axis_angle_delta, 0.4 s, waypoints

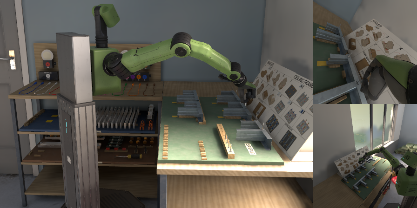R 594 -530 97, 13 -6 -99, 99 12 12, 0, tips 17 38 106, 19 52 108, 7 44 67, -10 41 59. Base. Camera -728 -1668 579, 54 80 -28, 83 -56 0

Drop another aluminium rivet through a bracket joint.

position: 0.2 0.2 -0.2; rotation: 0.09 -0.41 -0.91 1.7; gripper: 0.1; thumb: 0.0 0.3 -0.1; index: 0.1 -0.2 -0.2; middle: 0.0 0.0 0.0; ring: 0.0 0.0 0.0
base: 0.0 0.0 0.1
